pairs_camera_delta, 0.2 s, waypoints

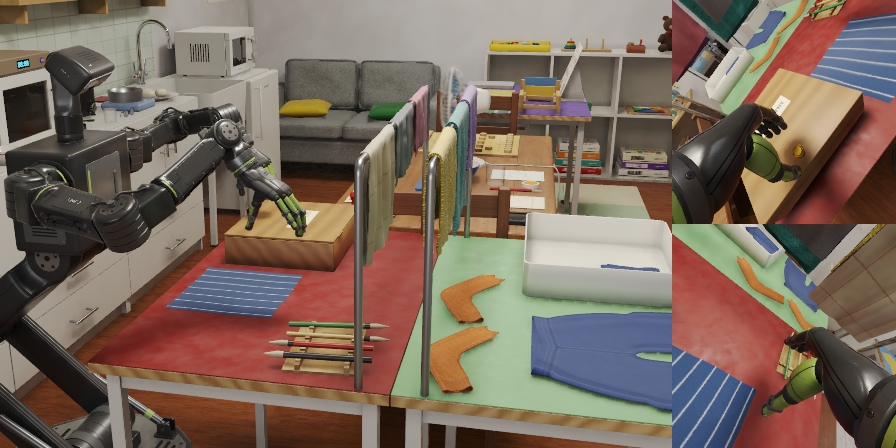R -132 7 1806, 0 95 30, 97 6 -22, 96, tips 15 -12 123, 21 106 124, 4 106 125, -13 107 122, -28 104 102. L -225 -83 2259, 1 95 31, -80 -17 57, 62, tips 15 -7 125, 21 -85 126, 4 -84 126, -12 -83 121, -28 -85 110. Base. Camera 1527, -1 -95 -30

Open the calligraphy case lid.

R: position x=+0 y=+0 z=+0 rotation rx=+0.0 ry=+0.0 rz=-0.1 | L: position x=-1 y=+5 z=+6 rotation rx=+0.0 ry=+1.1 rz=-0.1 grip=-5 thumb thumb_x=+0 thumb_y=-3 thumb_z=+0 index index_x=+0 index_y=+2 index_z=+0 middle middle_x=+0 middle_y=+2 middle_z=+0 ring ring_x=+0 ring_y=+1 ring_z=+0 little little_x=+0 little_y=+0 little_z=+0 | base forward=+0 left=+0 turn_left=+0.0
